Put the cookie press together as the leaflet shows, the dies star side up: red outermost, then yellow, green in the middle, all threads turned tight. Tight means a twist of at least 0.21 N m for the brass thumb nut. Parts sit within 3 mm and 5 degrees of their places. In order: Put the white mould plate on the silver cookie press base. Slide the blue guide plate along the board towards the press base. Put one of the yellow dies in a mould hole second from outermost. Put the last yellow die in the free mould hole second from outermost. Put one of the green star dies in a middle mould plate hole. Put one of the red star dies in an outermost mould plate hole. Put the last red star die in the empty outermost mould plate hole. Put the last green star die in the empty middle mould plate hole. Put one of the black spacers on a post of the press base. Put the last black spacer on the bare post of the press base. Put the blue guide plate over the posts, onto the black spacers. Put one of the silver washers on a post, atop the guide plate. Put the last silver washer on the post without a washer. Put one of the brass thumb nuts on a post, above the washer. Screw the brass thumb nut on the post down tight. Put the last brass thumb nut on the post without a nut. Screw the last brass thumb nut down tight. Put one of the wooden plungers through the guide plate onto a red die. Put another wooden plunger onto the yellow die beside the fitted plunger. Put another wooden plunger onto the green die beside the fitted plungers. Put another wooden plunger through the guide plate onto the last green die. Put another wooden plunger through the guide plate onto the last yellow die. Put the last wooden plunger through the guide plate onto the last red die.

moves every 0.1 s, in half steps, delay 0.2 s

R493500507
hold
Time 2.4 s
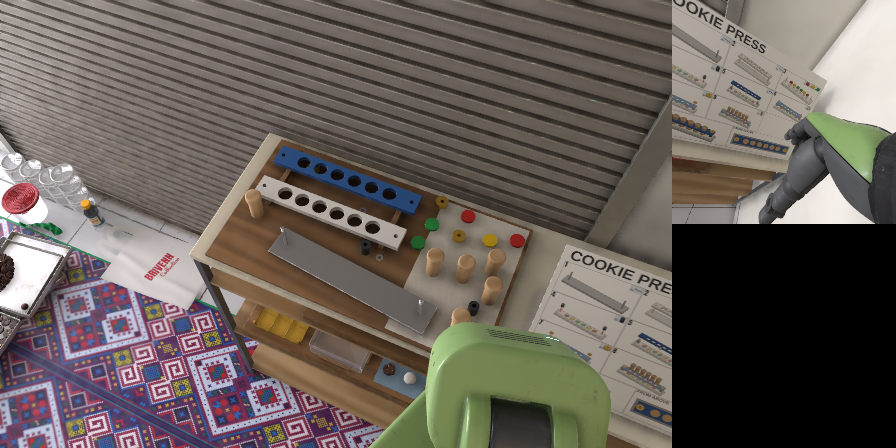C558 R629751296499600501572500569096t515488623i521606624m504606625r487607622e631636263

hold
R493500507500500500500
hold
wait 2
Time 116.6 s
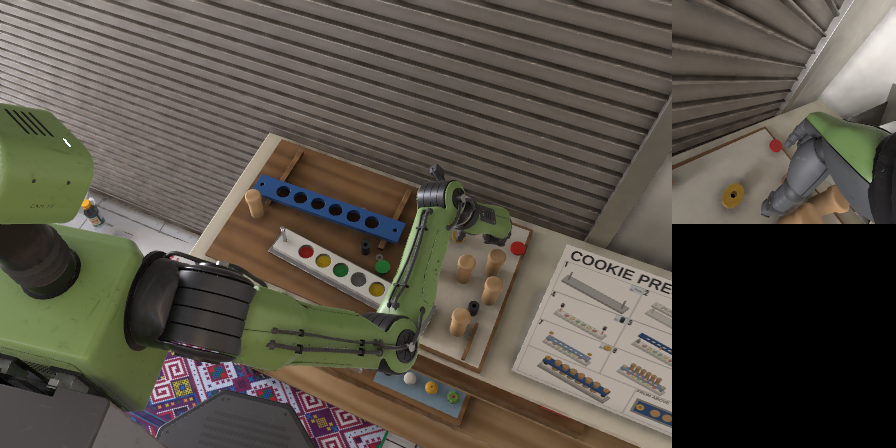C558 R568779415504600508600496502054t515499625i515591626m506544574r490540566e511736342

R558544499497496503500t501510485i501490485
R538534496497496503500t501509489i501498493
R518520496t500504495i500497499
Rt500503498
R500502500t500502499
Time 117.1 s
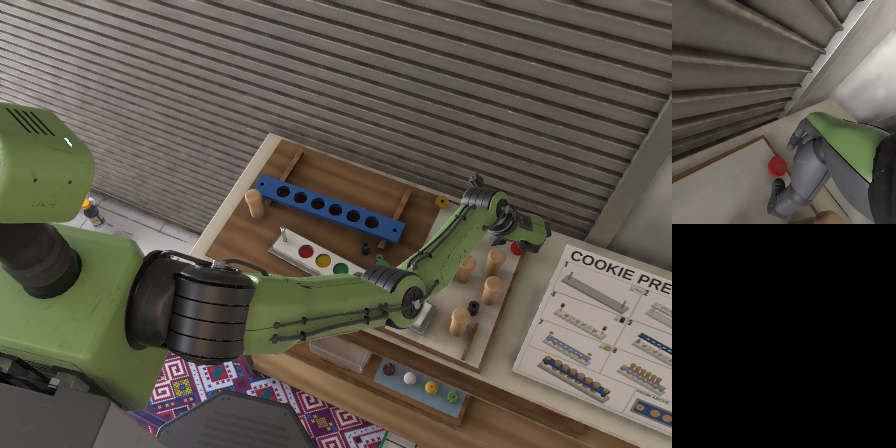C558 R586791416499600505600500505029t517516608i516577608m506544574r490540566e513727358

Rt500504499i500498499m500500497r500500497
Rt500501500i500499500m500500501r499500500
Rt500499500m500500501r500500501
Ri500501500
hold
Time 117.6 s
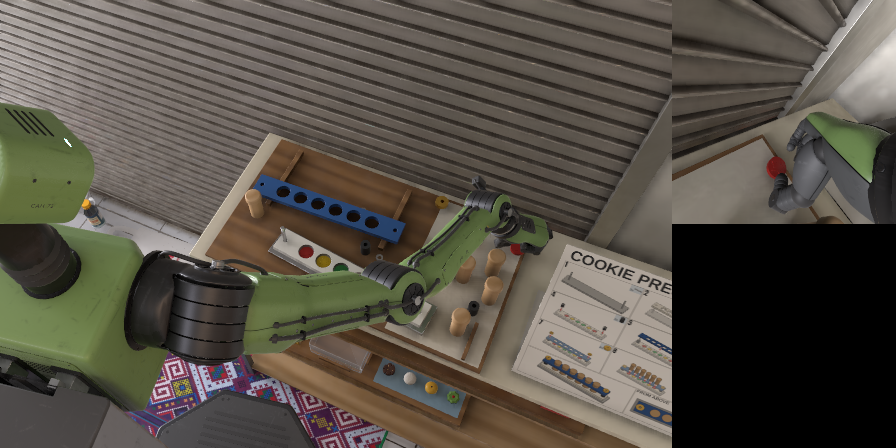C558 R587791416500600505600500505023t516521606i516574607m506544572r490540564e513726358

hold
hold
hold
R503504503500500500500
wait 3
R499518501500492497500
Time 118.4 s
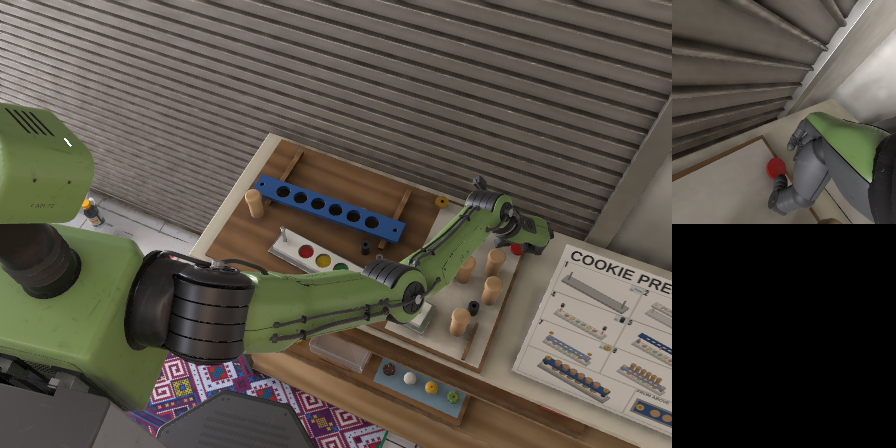C558 R587791416500600505600500505025t517519606i516575607m506544574r490540566e514726358

R499532501500484494500
R500536503500484497500
R501532504501490499500
R500520503501494499500
hold
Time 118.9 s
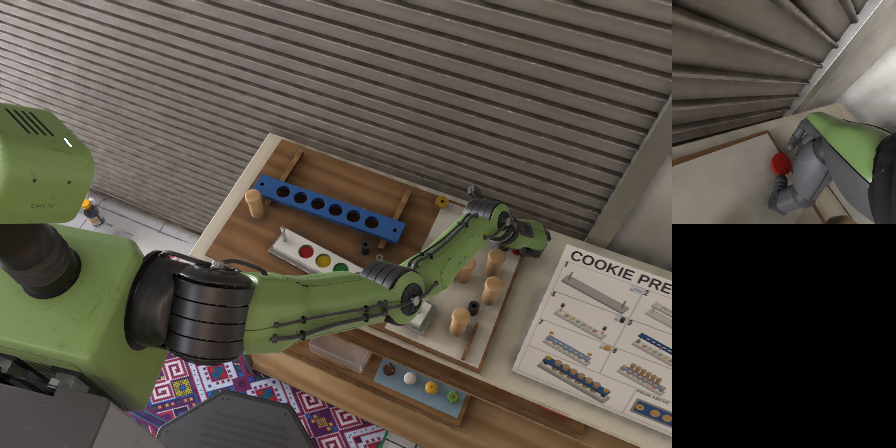C558 R587796416501600505599498514025t517519606i516575607m506544574r490540566e513727359

R500506500
Rt500500501
hold
Rt501500501
Rt501503500i501496500
R501506499499504501500t501504500
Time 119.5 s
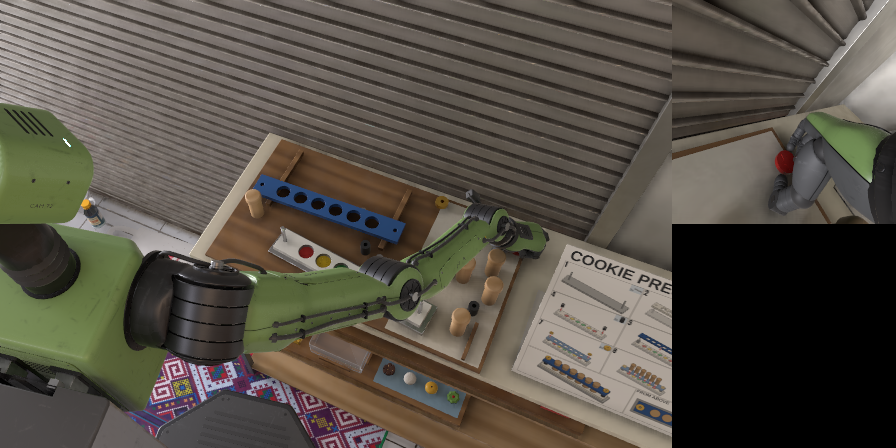C558 R587798416502600506599497516025t516520606i516575607m506544574r490540566e512726360

R500506500499504504500i500495500
R501506501500504503500i500495500
hold
Rt500503500i500496500
Rt500504500i500496500
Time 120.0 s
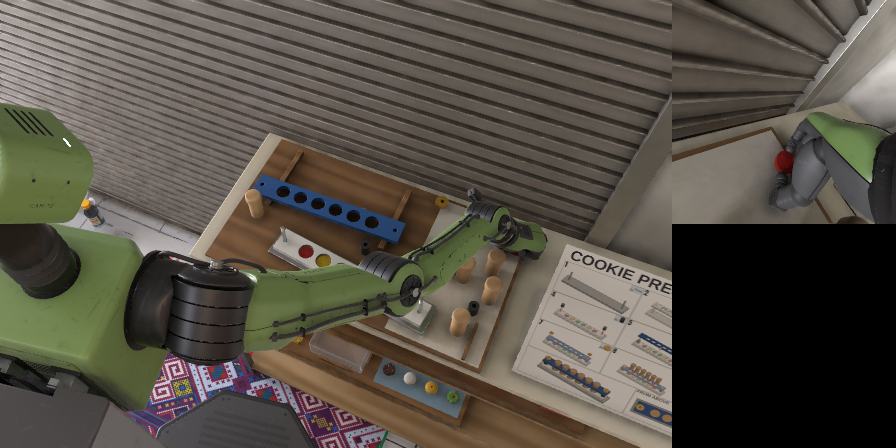C558 R587798416500600505599499514019t517523606i517569607m506544574r490540566e513725361

Rt500499500i500499500
Rt500501499i500498499m500500498r500500498
Rm500500497r500500497
Rt500503500i500497500m500500497
Ri500497500m500500497r500500497
hold
Ri501496499m500500497r500500497
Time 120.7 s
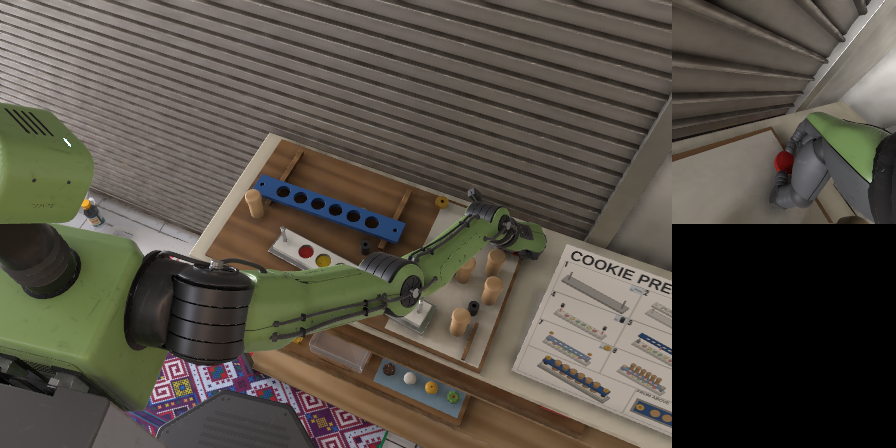C558 R587798416500600505599499514016t517524606i517567607m506544571r490540563e513725361

hold
hold
R501498501500502500500m500500498r500501499
R501490501500504500500
R501480501500506500500
R500474503500508500500
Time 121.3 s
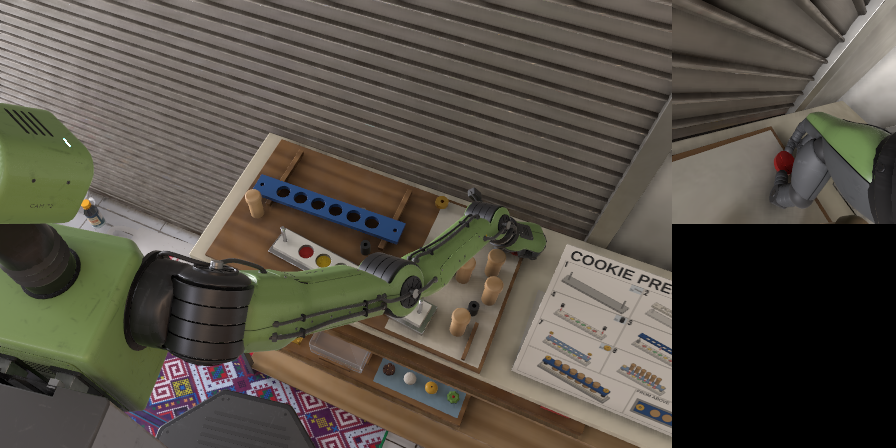C558 R587798416500600505599499513016t517525607i518567608m506544567r490540560e513726361

R499482501
R500494503500502500500
hold
hold
hold
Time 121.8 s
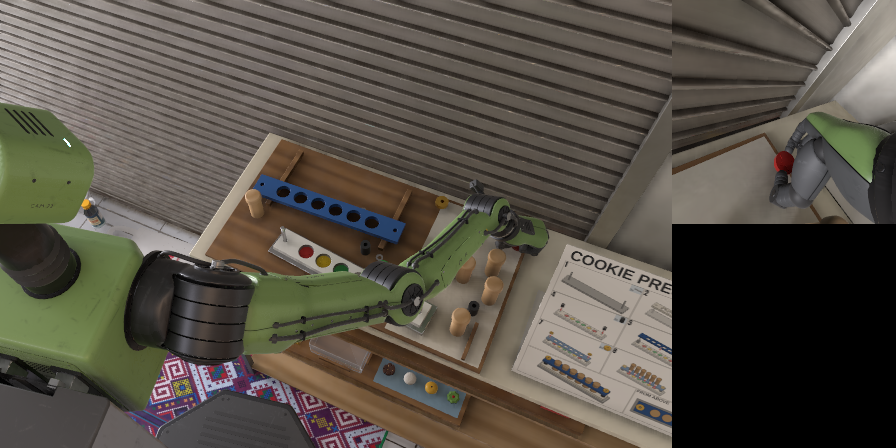C558 R587793416500600505600499508016t517525607i518567608m506544566r490541559e513727358

hold
R496472501500508500500
R490444501499514499500
R466440497499512496500
R441448491499506496500
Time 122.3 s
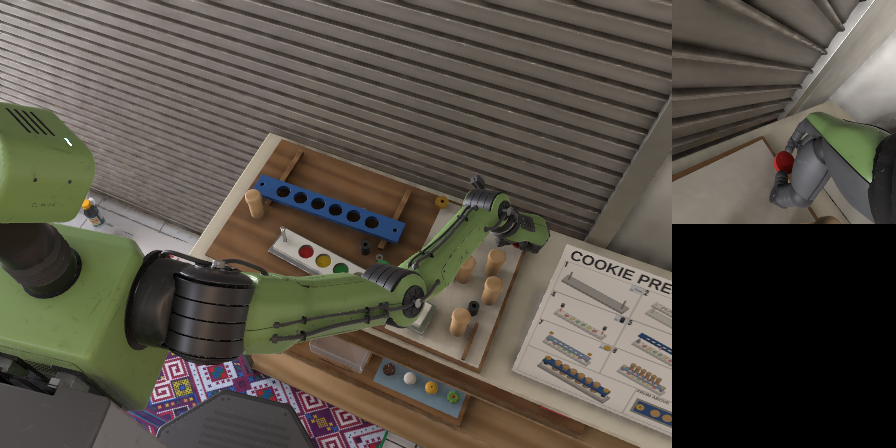C558 R586788416501600505600499504016t517525607i518567608m506544566r490541559e513727357

R421460486499502496500
R407472480499498496500
R400480473
R400482470500496500500
R401484466
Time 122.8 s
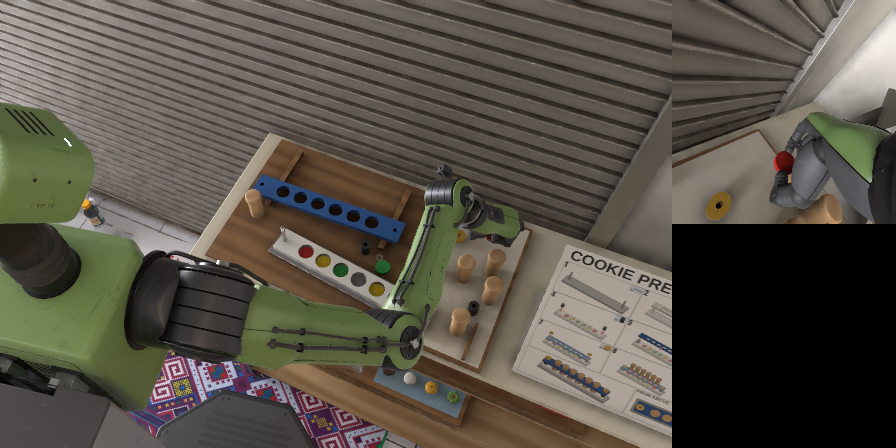C558 R567776411505600504600495502016t517525607i518567608m506544566r490541559e512735341

R402484462499496501500
R405484459499496501500
R407482455499496504500
R408482450499496504500
R410484446499494504500
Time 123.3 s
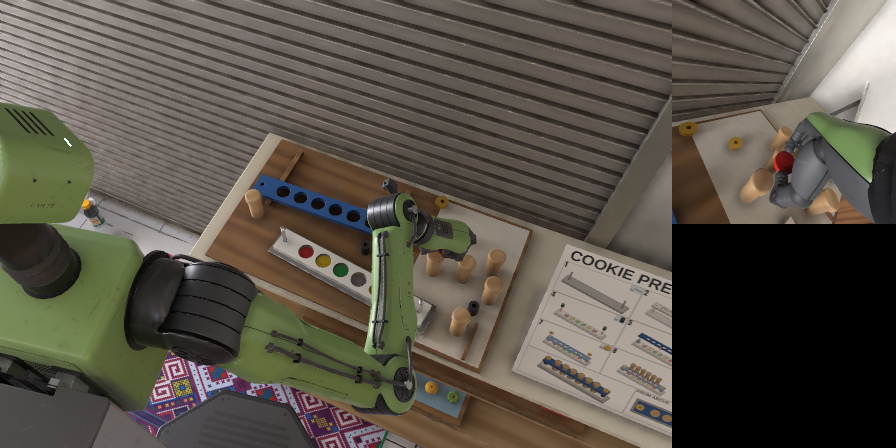C558 R541769400505600505600494505016t517525607i518567608m506544566r490541559e508739324

R419506448499484504500
R432542455499468504500
R453574467500456503500
R476594484500450503500
R489590497500456503500
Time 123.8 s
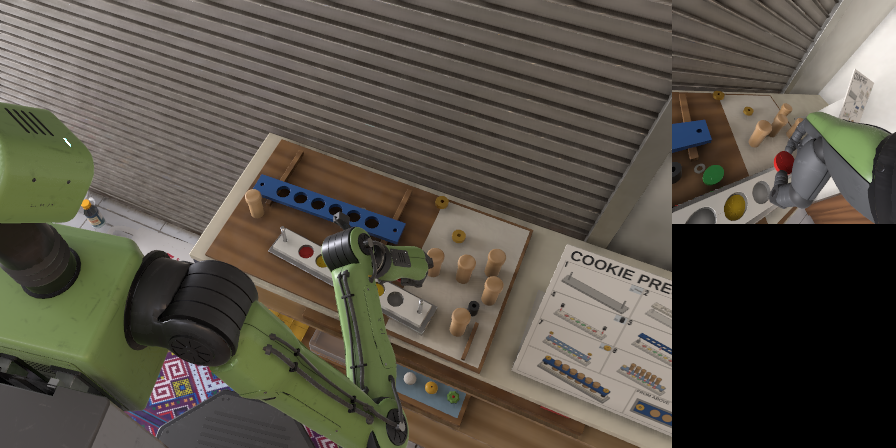C558 R521772386502600505597497523016t517525607i518567608m506544566r490541559e505739307

R493572501501468501500
R496546501501480501500
R496522501500492500500
R499508501
hold
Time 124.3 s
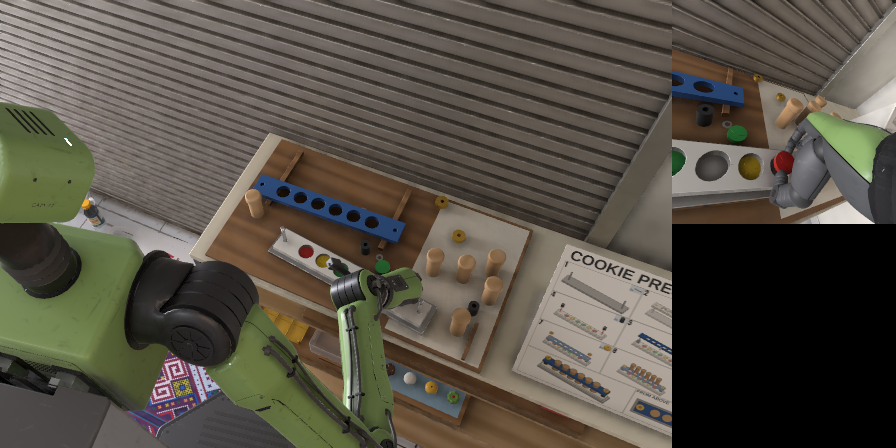C558 R519789385499600505586498552016t517525607i518567608m506544566r490541559e501737294

hold
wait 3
R496504499
hold
hold
hold
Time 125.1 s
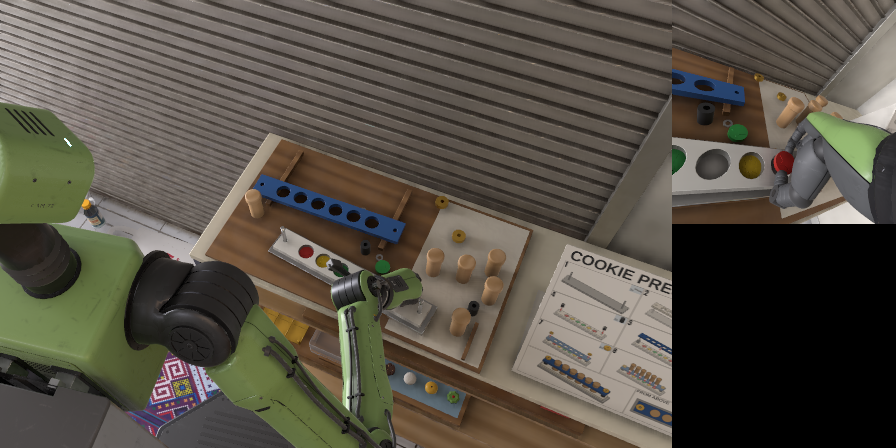C558 R519789384499600505586498552016t517525607i518567608m506544566r490541559e501737294

R497510500500498500500
R497516500500494500500
hold
hold
hold
R499506501500504500500
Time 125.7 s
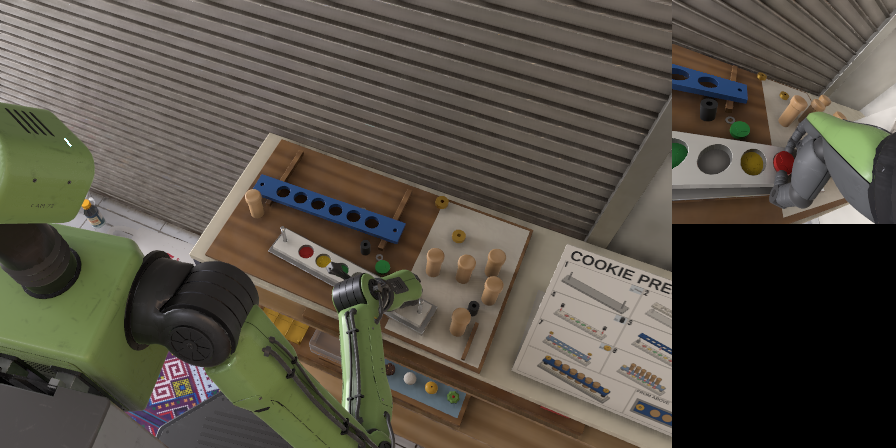C558 R519791384499600505584498554016t517525607i518567608m506544566r490541559e500737294

R501506501501506501500
R500506500500504500500
hold
hold
R499506501500500500500t500501499i500497499
Rt500501500i500499500
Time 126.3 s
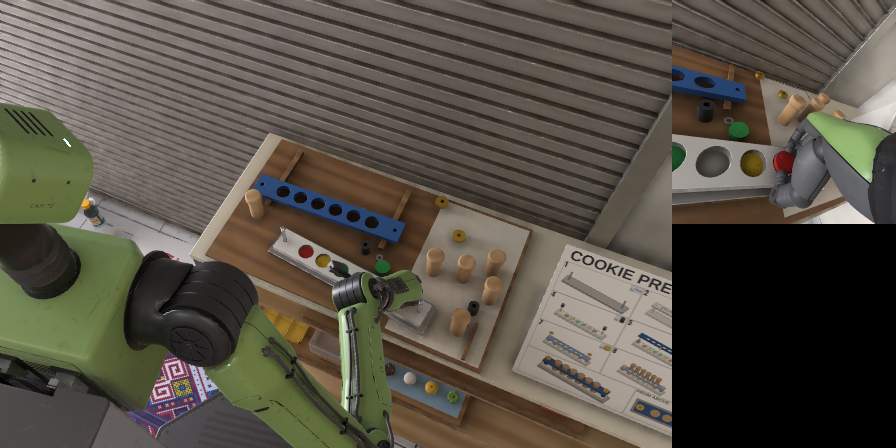C558 R519791385498600505586499552016t517525606i518567608m506544566r490541559e500738294

Rt500499500i500501500
R500502500t500497500i500502500
R500488500500508500500t500496501i500503500
R499468501500516500500t500495501i500504500
R496458501500522500500t499497500i499505500m500500504r500499503
R493462501499522501500m500500506r500499505
R496478501m500500506r500499505
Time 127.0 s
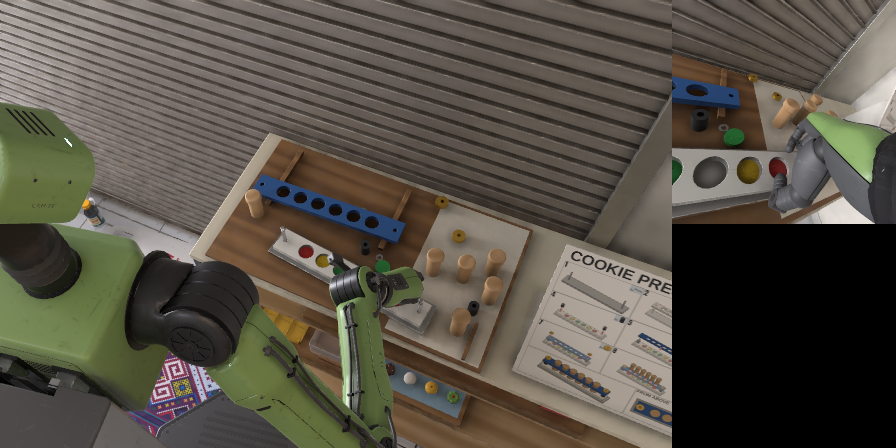C558 R519786385499600505590499544023t517520607i517572608m506544566r490541559e501738295

R499496501500504500500m500500504
Rr500500502
R497504500m500500502
Rm500500501 B499500501
B495500507
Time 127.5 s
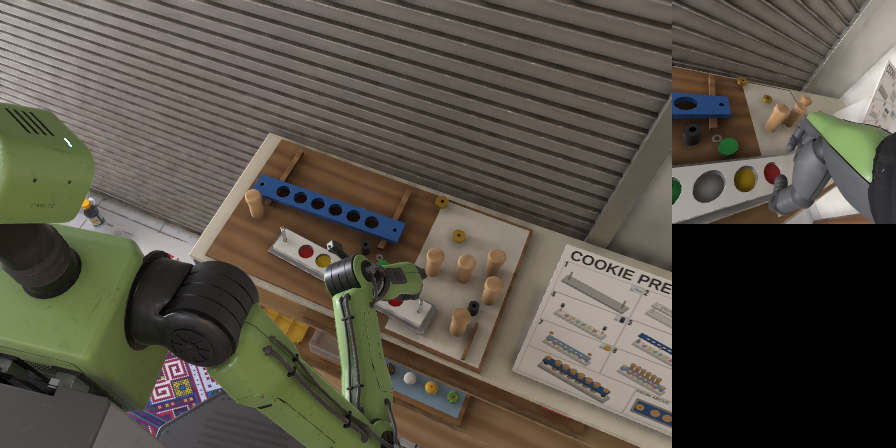C558 R519782385499600505593499537025t516519606i516574608m506543573r490540565e502738298

B488500518
B479499532
R496502498 B471499544
B464498553
R497502500 B458498562
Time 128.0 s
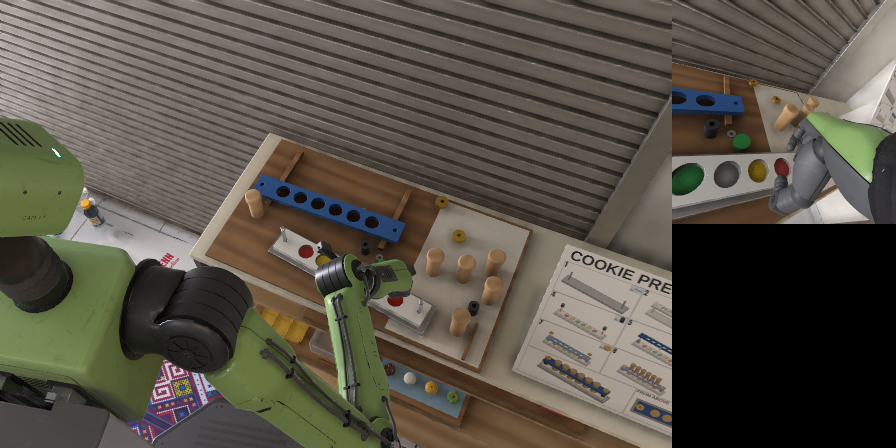C558 R512782386498600505590499544025t516519606i516574608m506543574r490540566e502738298

B453497569
R497504499500498500500 B451497573
B450497574
R498504501500500500500 B450497573
B453497570
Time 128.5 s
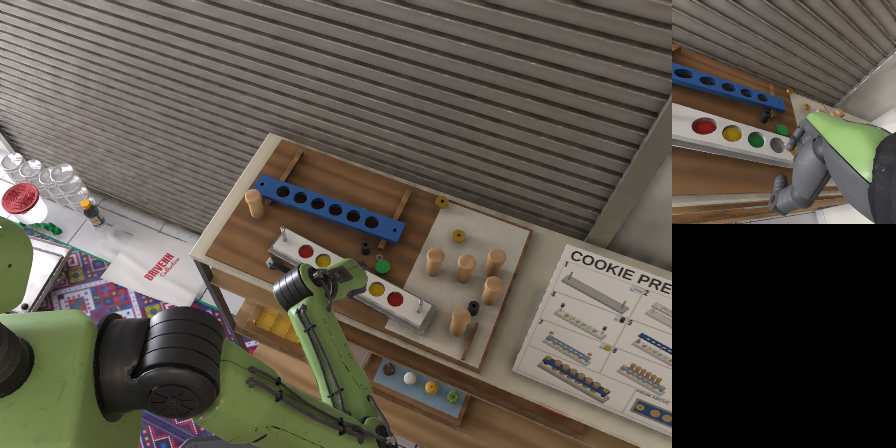C558 R489782385497600504576499565025t516519606i516574608m506543574r490540566e501739298

B457497565
R498504501 B462498556
R498504501 B468498545
B476499535
R498504500 B485499522
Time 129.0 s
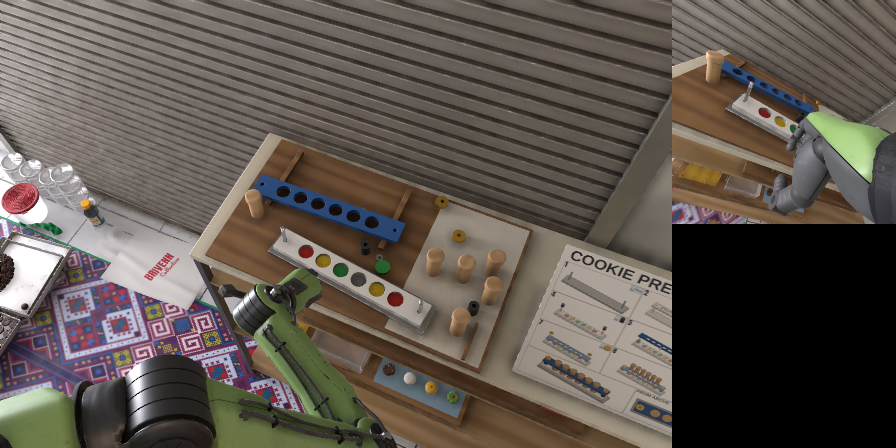C558 R468782379496600504558499582025t516519606i516574608m506543574r490540566e501739297

R498506500 B494499509
R496506503
hold
hold
hold
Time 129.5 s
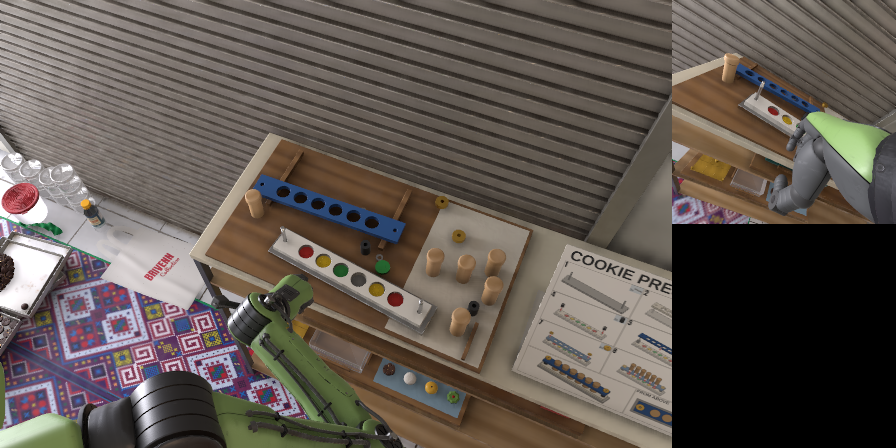C558 R466782377496600504553499585025t516519606i516574608m506543574r490540566e501738297

hold
hold
hold
hold
hold
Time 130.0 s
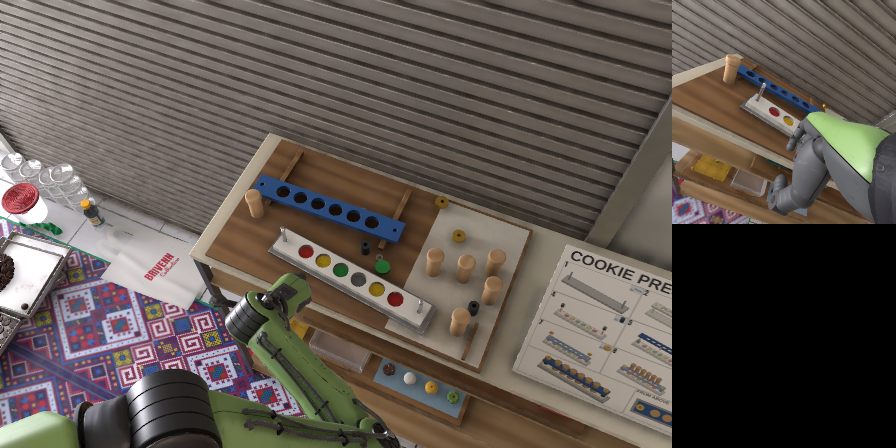C558 R465781377496600503553499585025t516519606i516574608m506543574r490540566e501738297

R502496516500518498500
R520488535500536498500
R535502555499542496500
R549520567499544496500
R558526572499546496500
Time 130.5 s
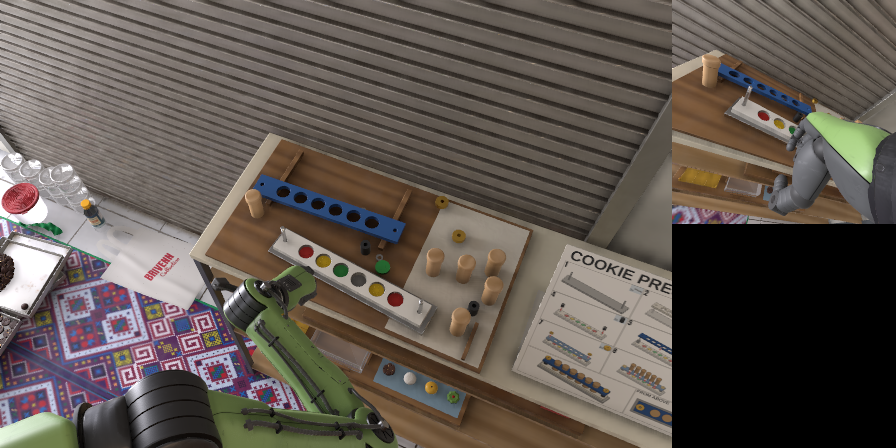C558 R469779382497600504567499575025t516519606i516574608m506543574r490540566e499740301

R564524571499548496500
R569520568499552496500
R573516566500554498500
R574512559498558498500
R575508551498560500500
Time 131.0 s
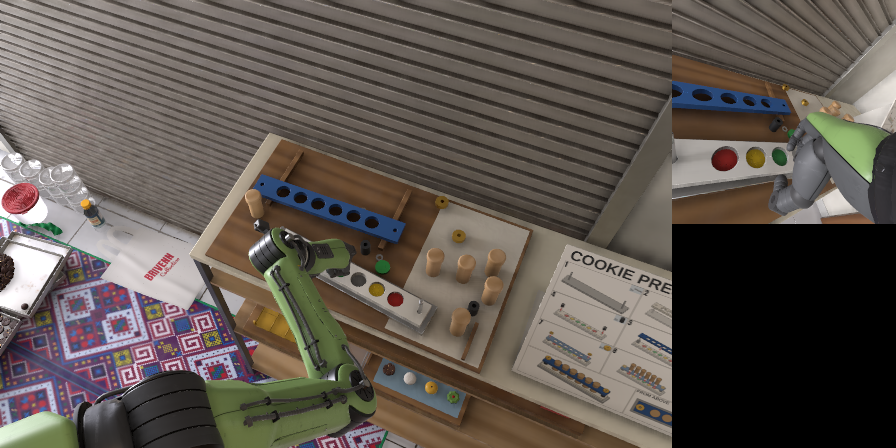C558 R487785401500600503593499537025t516519606i516574608m506543574r490540566e492740319

R571504540498562500500
R565500526496562501500
R554498512492562503500
R542498499490560504500
R528504484486552504500
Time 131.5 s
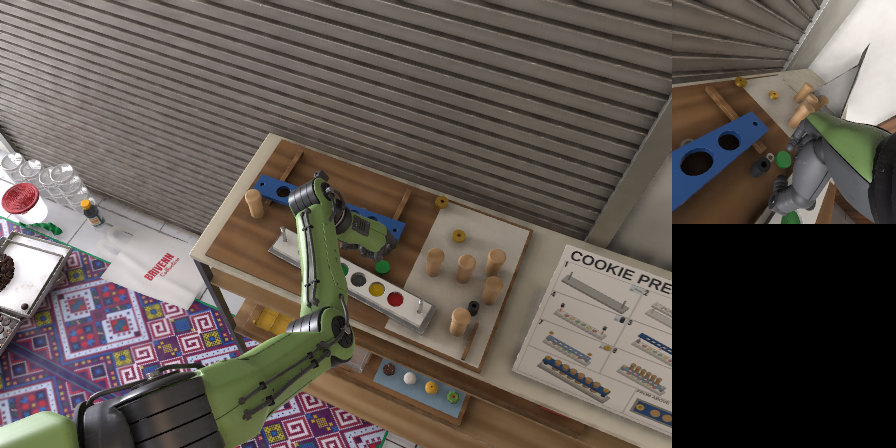C558 R507786411498600499598501480025t516519606i516574608m506543574r490540566e483733340

R516512471483538507500
R503522479486498504500
R497528492494462501500
R495522497500466498500
hold
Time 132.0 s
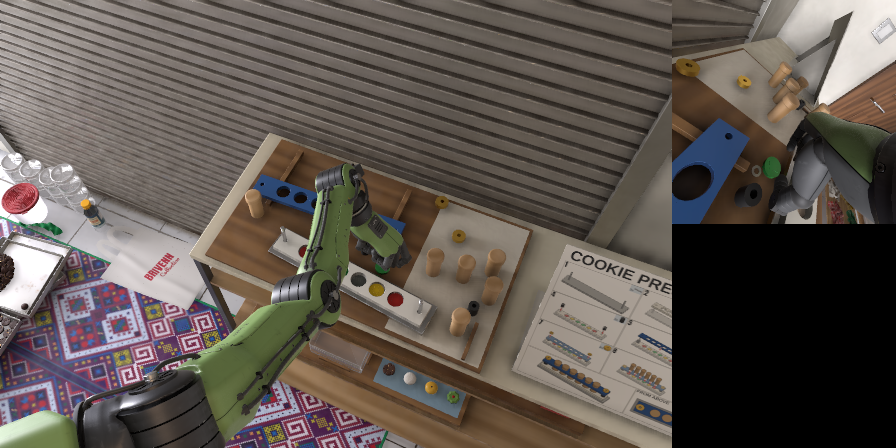C558 R512789406493599488590501456025t516519606i516574608m506543574r490540566e479724353

R497504505500498500500
hold
hold
hold
hold
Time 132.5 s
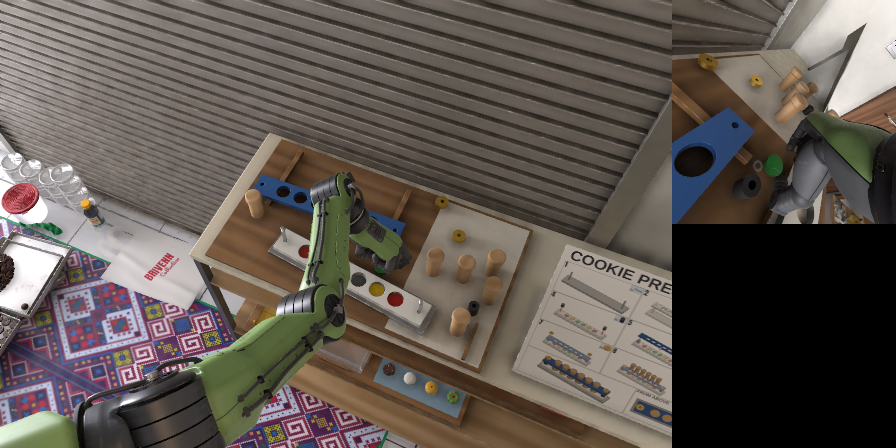C558 R512790406494599487594501466025t516519606i516574608m506543574r490540566e480728348

hold
R499512504504498497500
R499522504509496495500
R498528502511496494500
R498528502512496496500
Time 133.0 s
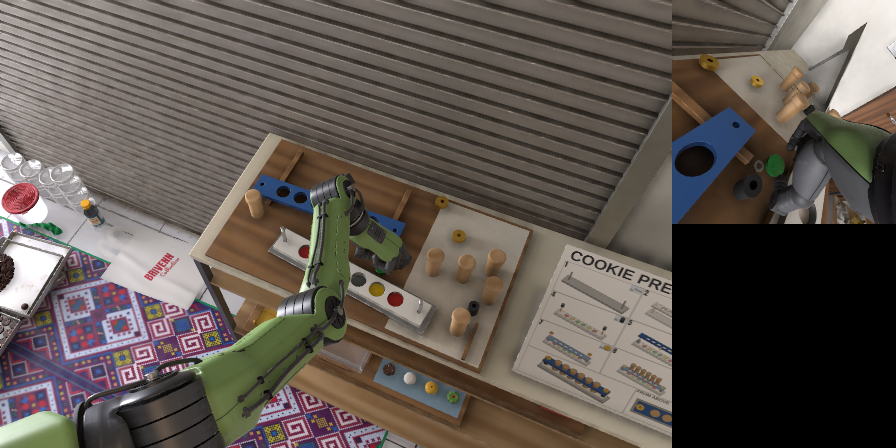C558 R512792406496599489594500467025t516519606i516574608m506543574r490540566e480728348

R497528505514498496500
R497526505515500494500
R494516503510500496500
hold
R495506505
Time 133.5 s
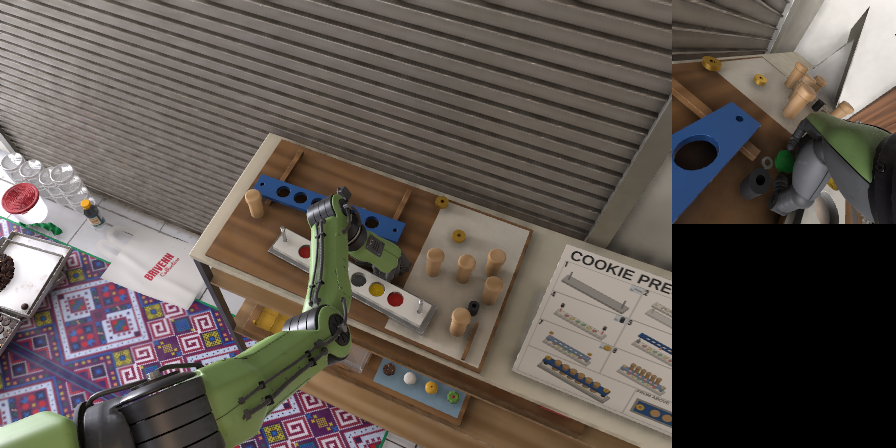C558 R513798406500600501595500469024t516519606i517574607m506543574r490540566e482733341

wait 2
R497508507502498500500t501504500i501495500
hold
R497508507502498500500
Ri500496501
Ri500496501
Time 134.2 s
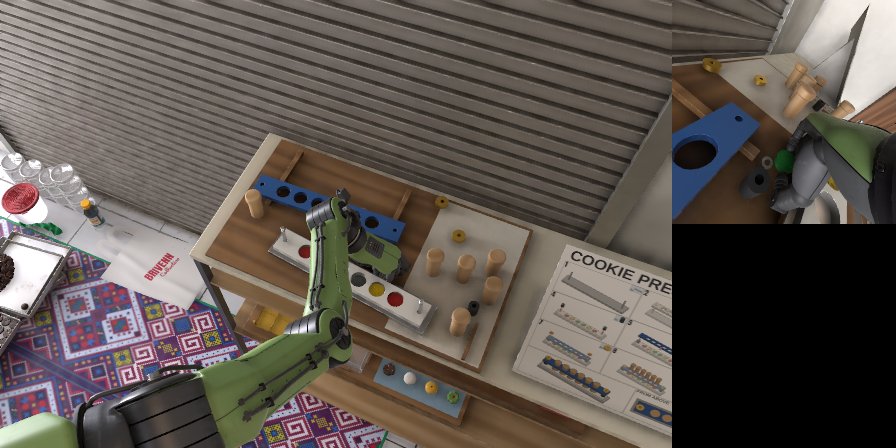C558 R513798406501600503595500470020t517522606i517571607m506543574r490540566e483734340

Rt501503500i500496501
R495508505t501504500i501495500
Rt500501500i500499500
Rt500502499i501497499m500500498r500501498
Ri500497499m500500497r500500497
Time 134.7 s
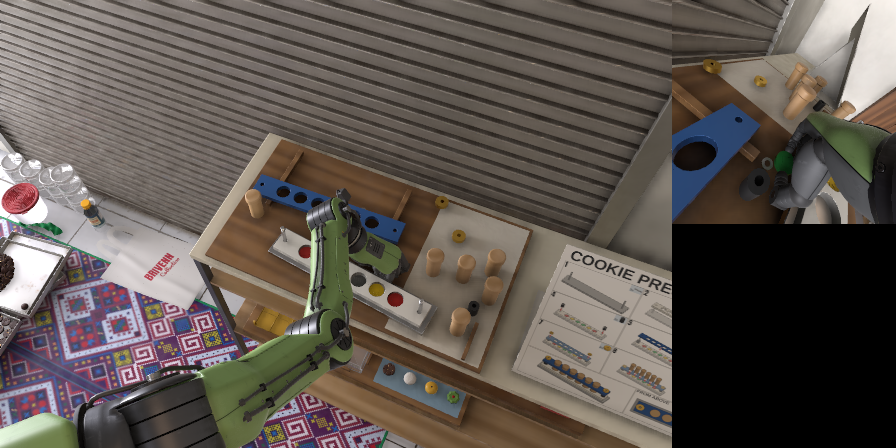C558 R513798406501600503595500470017t517524607i517568608m506543574r490540566e483734340

Rt500503499i500496499m500500497
Rm500500497r500500497
hold
Rm500500497r500500497
hold
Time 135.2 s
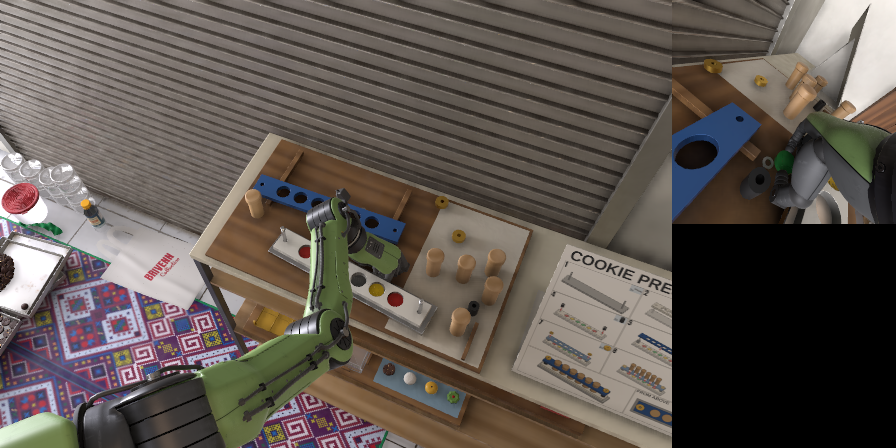C558 R513798406501600503595500470016t517525606i517568607m506544570r490540562e483734340

Rm500500497r500501498
R495506505
R495502505496504501500
R497494505492508501500
R497476507486512504500
R499460506481512507500
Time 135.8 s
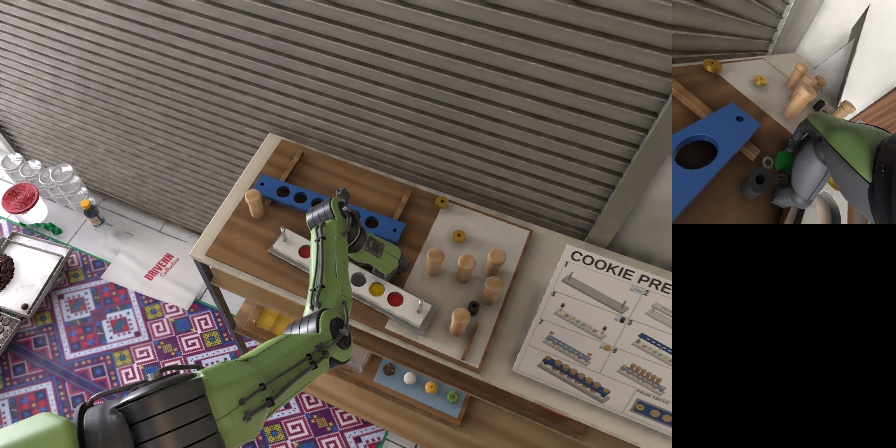C558 R513798406500600502595500469015t517525606i517568607m506544566r490541559e482733341

R499450504479506507500
R498452502483502507500
R498470502490500504500
hold
hold
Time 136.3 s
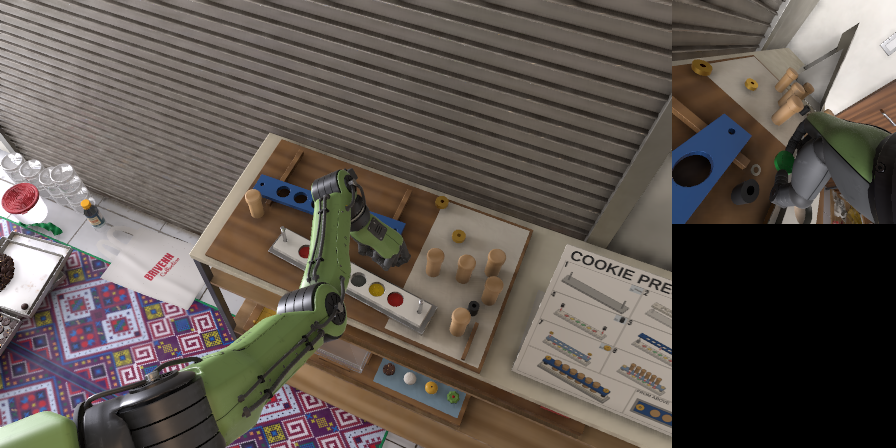C558 R513787406494599487593500462015t517525606i517568607m506544566r490541559e481726349

hold
hold
R497492505500514500500
R495480509502526500500
R483472521508512497500
R468470527512490496500
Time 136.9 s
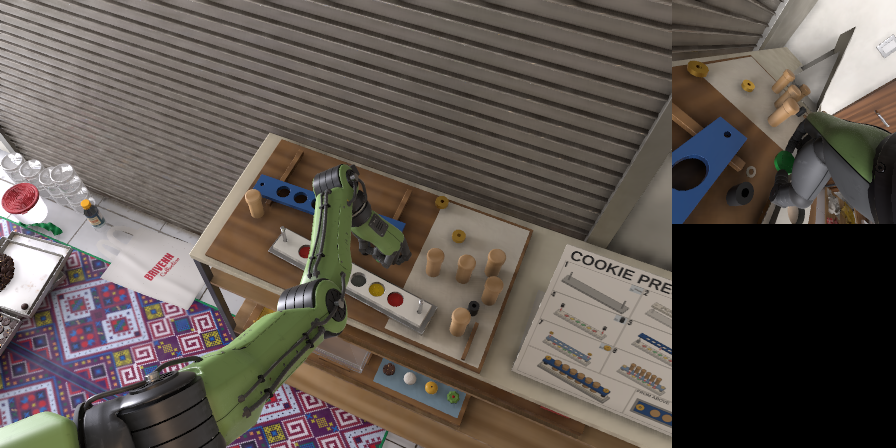C558 R513785406493599486591500458015t517525606i517568607m506544566r490541559e480725351

R459476523510476496500
R458482515510468496500
R455488509508466497500
R452490503506466499500
R449490498506466499500
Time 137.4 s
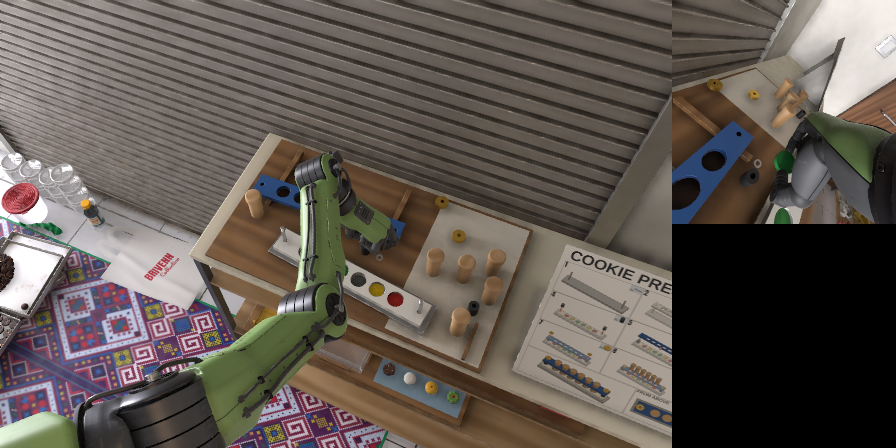C558 R505778411497600494594501467015t517525606i517568607m506544566r490541559e481728347

R446490492506464499500
R443490487504464499500
R440490481504466499500
R440490477504468499500
R446490476502470500500
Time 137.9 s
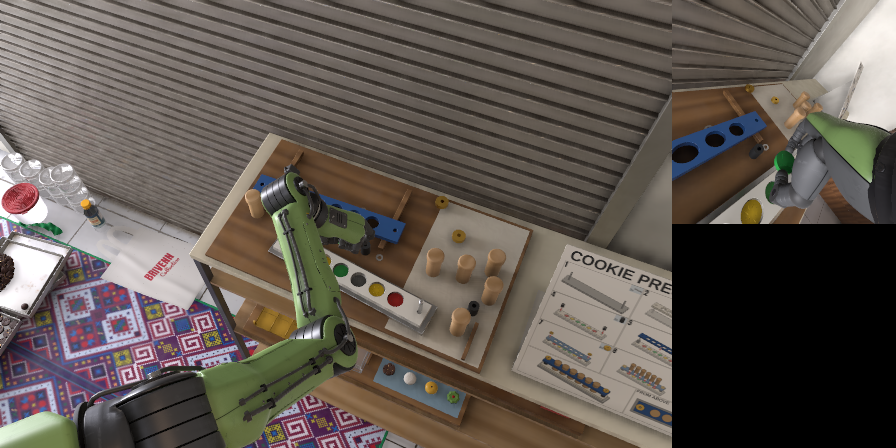C558 R493774408499600499600501501015t517525606i517568607m506544566r490541559e485735336

R462496488500482500500
hold
R489506506500500500500
hold
hold
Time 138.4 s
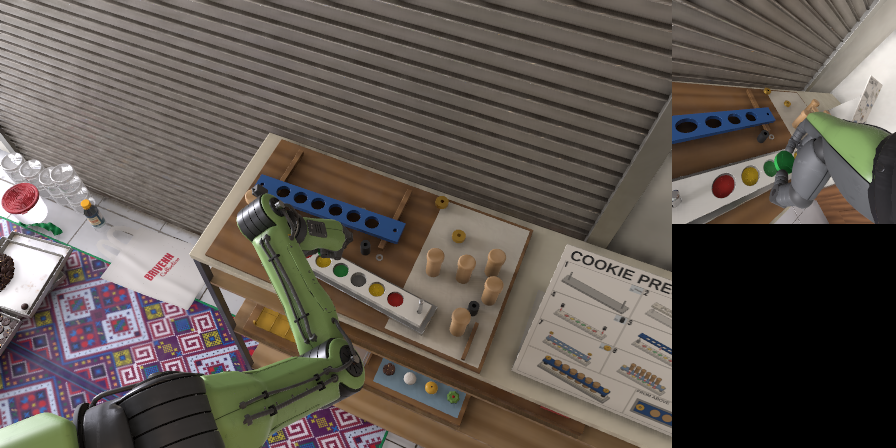C558 R484771402499600501598500521015t517525606i517568607m506544566r490541559e487738329

hold
hold
B503500500
B511500502
B522500507
